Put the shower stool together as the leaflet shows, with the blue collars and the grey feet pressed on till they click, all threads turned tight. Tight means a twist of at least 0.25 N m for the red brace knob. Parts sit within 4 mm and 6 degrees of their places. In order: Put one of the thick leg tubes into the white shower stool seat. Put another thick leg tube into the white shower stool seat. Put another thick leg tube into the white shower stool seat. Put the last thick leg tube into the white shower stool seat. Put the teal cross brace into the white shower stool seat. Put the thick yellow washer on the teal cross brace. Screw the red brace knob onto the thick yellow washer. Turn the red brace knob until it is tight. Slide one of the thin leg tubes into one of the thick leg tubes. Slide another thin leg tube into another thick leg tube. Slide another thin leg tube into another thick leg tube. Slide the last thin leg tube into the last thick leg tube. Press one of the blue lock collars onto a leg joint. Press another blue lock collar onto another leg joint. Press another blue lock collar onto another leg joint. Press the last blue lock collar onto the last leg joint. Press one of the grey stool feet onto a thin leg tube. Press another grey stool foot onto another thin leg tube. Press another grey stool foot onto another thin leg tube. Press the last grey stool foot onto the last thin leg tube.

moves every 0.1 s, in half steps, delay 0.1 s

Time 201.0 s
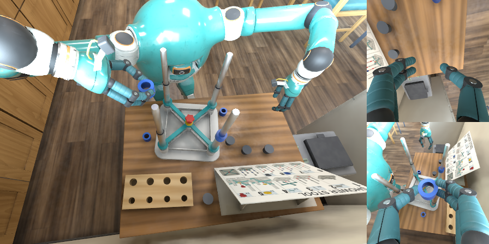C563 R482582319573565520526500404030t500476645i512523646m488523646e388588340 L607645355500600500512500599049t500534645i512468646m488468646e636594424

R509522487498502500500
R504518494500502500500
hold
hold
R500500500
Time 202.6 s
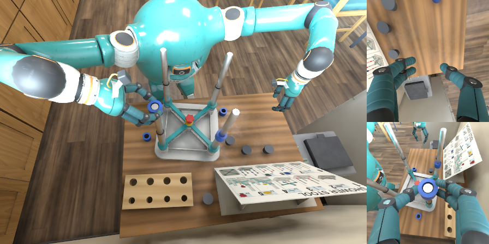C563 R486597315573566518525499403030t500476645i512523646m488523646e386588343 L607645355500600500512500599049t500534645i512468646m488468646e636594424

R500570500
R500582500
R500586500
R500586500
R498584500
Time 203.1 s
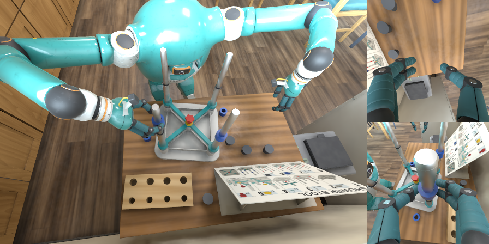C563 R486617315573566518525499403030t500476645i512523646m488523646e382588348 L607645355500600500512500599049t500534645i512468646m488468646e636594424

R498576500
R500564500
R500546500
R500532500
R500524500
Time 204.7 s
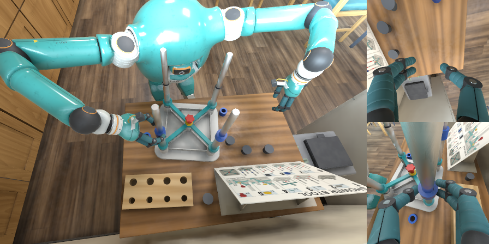C563 R486637315573566518525499403030t500476645i512523646m488523646e382588348 L607645355500600500512500599049t500534645i512468646m488468646e636595424

R498496500t500517494i500486496m500486496 L488506505500496506500t500498500i500501500m500501500
Rt500499500i500499500m500499500 L472514509501490516500t500494499i500504500m500504500
Rt500498500i500501500m500501500 L451526515502482530500t500498500i500501500m500501500
R496496500t500498500i500503500m500502500 L431536520500476540500t500501500
R488492499t500497500i500503500m500503500 L415544526499470550500
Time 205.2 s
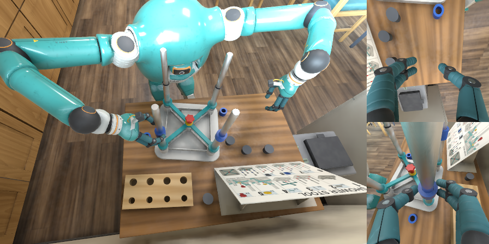C563 R485636315573566518525499403034t500473645i512525647m488525647e382588348 L601648357489599500505500600043t500530645i512470646m488470646e636595426

R478488495t500496500i500505500m500505500 L405548531495468556500
R468482494 L398552533491466559500
R457476490 L396556534489466557500
R445466483 L407560529487470549500
R435456473e489496527 L427564524486476539500
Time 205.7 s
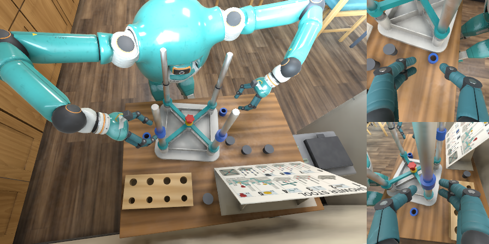C563 R477631313573566518525499403044t500469645i512530647m488530647e380586353 L572662365442580483473501596047t500533645i512469646m488469646e636597439

R434440459 L453562516489482529500
R437428447 L474554507493488518500
R445424443502500500500 L490540503495492512500
R453430444 L498528502496496506500
R462442454 L500516502498498502500
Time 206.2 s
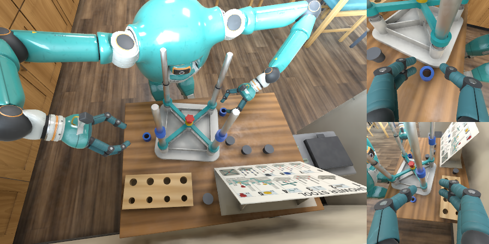C563 R460614300573565519525500403044t500469645i512530647m488530647e380586355 L563676367431565469460501592047t500533645i512469646m488469646e637602442

R472456463
R481468475 L498502500
R487480483
R493490490
R498496496
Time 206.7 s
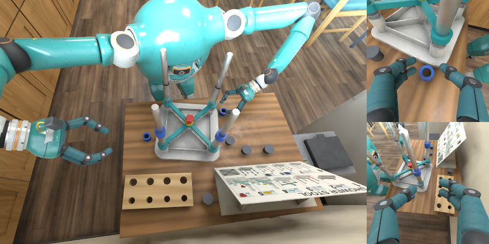C563 R454604292573566519525500403044t500469645i512530647m488530647e382588348 L563677367430564468460502592047t500533645i512469646m488469646e637603441

R498498500
hold
R500500498
hold
hold
hold
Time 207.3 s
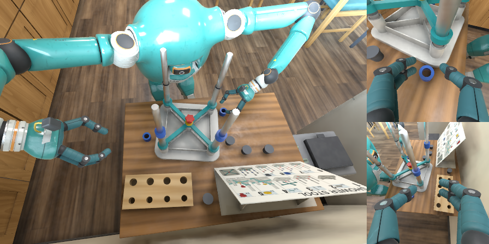C563 R454604292573566519525500403044t500469645i512530647m488530647e383588347 L563677367430565468460502592047t500533645i512469646m488469646e637603441

L502516500
L504534498500500502500
L504542498e503520480
L502542500t500496500i500503500m500503500e503522482
L502534500t500488500i500511500m500511500
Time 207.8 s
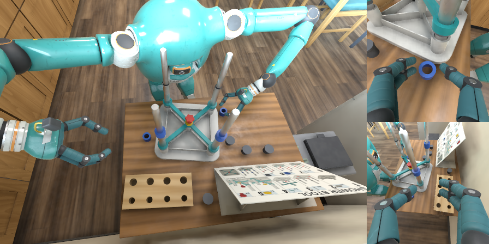C563 R454604292573566519525500403044t500469645i512530647m488530647e383588347 L563684367430564469460501592047t500533645i512469646m488469646e638606439

L500526502
L500514500t500488500i500511500m500511500
L500506500t500495498i500502499m500503499
R500500500 Lt500482493i500511496m500513496
Lt500471485i500520491m500522491
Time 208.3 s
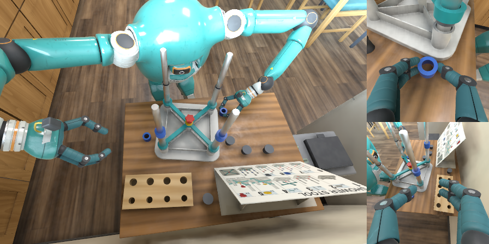C563 R454604292573566519525500403044t500469645i512530647m488530647e383588347 L563689367430564468460502592033t500525646i512476647m488475647e638609437

Lt500469484i500523491m500525490
Lt500468484i500525491m500527490
hold
Lt500469485
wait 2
L502488500
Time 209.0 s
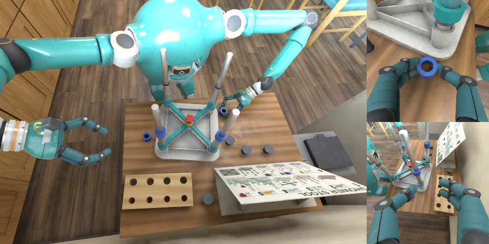C563 R454604292573566519525500403044t500469645i512530647m488530647e383588347 L563689367430564468460502592030t500523644i512477646m488475646e638609437

L502472500
L500450498
L500430498
L500406498
L500386500
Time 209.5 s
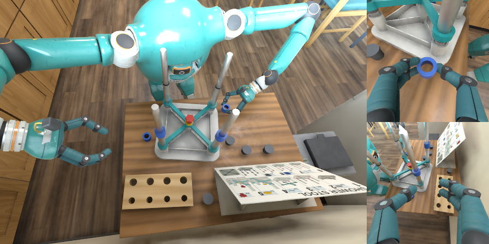C563 R454604292573566519525500403044t500469645i512530647m488530647e383588347 L564676367430564468460501592030t500523644i512477646m488475646e637603441

L502378500500502500500
L504378498
L504378496
L504378494500502502500
L506376492500506502500
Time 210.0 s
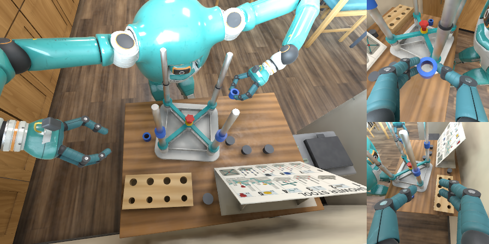C563 R454604292573566519525500403044t500469645i512530647m488530647e383588347 L564643367430564469461502592030t500523644i512477646m488475646e632589452

L506376492500508502500
L506376492500512500500
L504378492500518500500
L500378492500526502500t500470486i500525490m500528489
L494378492500534502500e517510401
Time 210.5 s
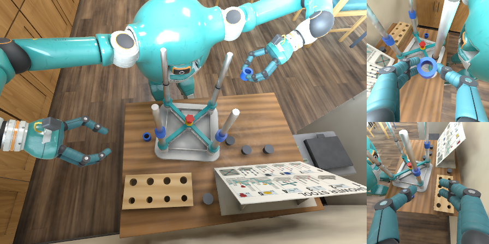C563 R454604292573566519525500403044t500469645i512530647m488530647e383588347 L565609366427564477472502596030t500523644i512477646m488475646e632588449

L480382493500540502500e507502375
L462394496500544500500e495494364
L442422501502538500500
L428450504500526500500
L432482506500516502500
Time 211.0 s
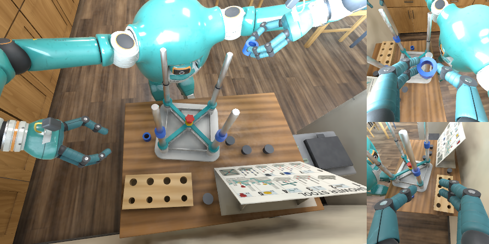C563 R454604292573566519525500403044t500469645i512530647m488530647e383588347 L555583366423564504506501600030t500523644i512477646m488475646e633588418

L444506507500508502500
L464520504
L482522503
L494516500
hold
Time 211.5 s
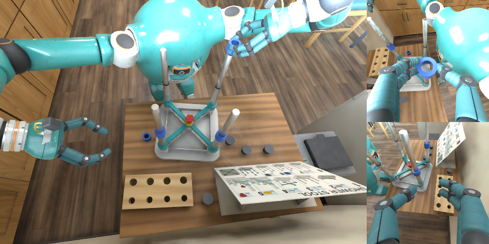C563 R454604292573566519525500403044t500469645i512530647m488530647e383588347 L544585367423564508512501599030t500523644i512477646m488475646e631588409

L500502500
L500502500
hold
hold
L500506502498500496500
L498514504494500492500
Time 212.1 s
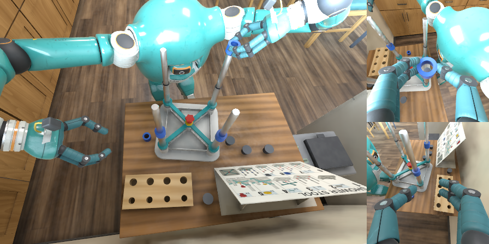C563 R454604292573566519525500403044t500469645i512530647m488530647e383588347 L544585367423564508511501599030t500523644i512477646m488475646e631588410

L498518504e501494510
L498520502498500498500
L500524500
L500530498
L500534500
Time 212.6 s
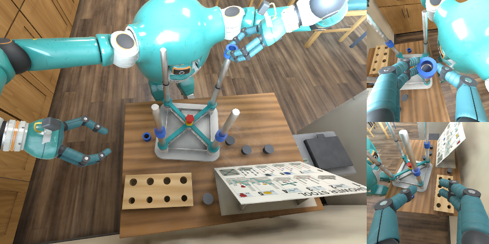C563 R454604292573566519525500403044t500469645i512530647m488530647e383588347 L544590367426567506511504599030t500523644i512477646m488475646e632589412

L500540500
L500554500
L500568500
L502578500e509518524
L502584500
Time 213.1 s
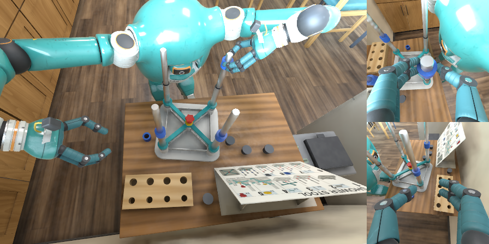C563 R454604292573566519525500403044t500469645i512530647m488530647e383588347 L544604367426567506511504599030t500523644i512477646m488475646e634593415

L500588500
L500586500
L500578500
L500568502
L500550502e502510506
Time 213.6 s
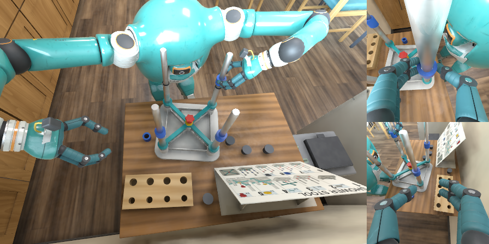C563 R454604292573566519525500403044t500469645i512530647m488530647e383588347 L544627367426567506511504599030t500523644i512477646m488475646e636600419

L500534500e500504502
L500524500
L500522500
L500520500
L502524500
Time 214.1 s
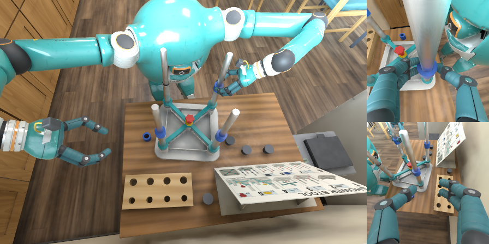C563 R454604292573566519525500403044t500469645i512530647m488530647e383588347 L544636367426567506511504599030t500523644i512477646m488475646e636602420

L502524500t500469485m500526491
hold
hold
L502506502
L502494500
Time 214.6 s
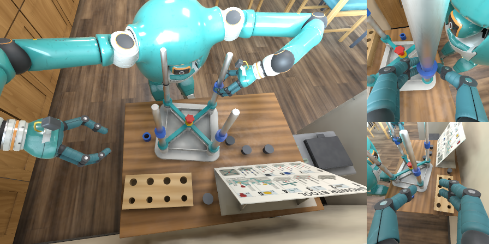C563 R454604292573566519525500403044t500469645i512530647m488530647e383588347 L544636367425566505511505599030t500523644i512477646m488475646e637603420

L500494500
hold
hold
hold
hold
Le502512498
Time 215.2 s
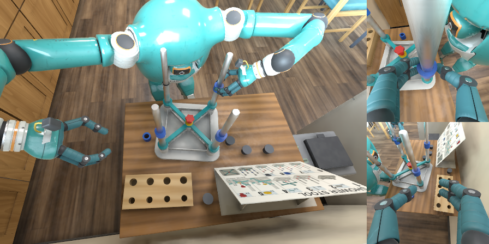C563 R454604292573566519525500403044t500469645i512530647m488530647e383588347 L544636367426567506511504599030t500523644i512477646m488475646e636603420

Le504526492
Re500498500 Le501538490
Le499544488
Le499548488
Le497550486
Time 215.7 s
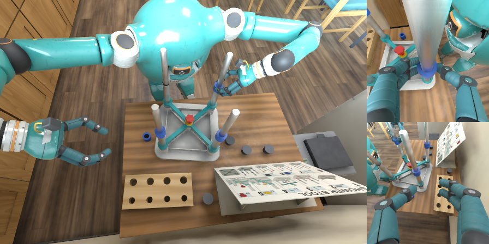C563 R454604292573566519525500403044t500469645i512530647m488530647e383588347 L544636367426567506511504599030t500523644i512477646m488475646e637610418

Le495548486
Le493552484
Le489558479
R498506502500496502500t500498501i500501500m500501500 L502498500t500482494i500514496m500516496e489550483
R496512506498488508500 L502498498t500498500i500501500m500502500e493526490
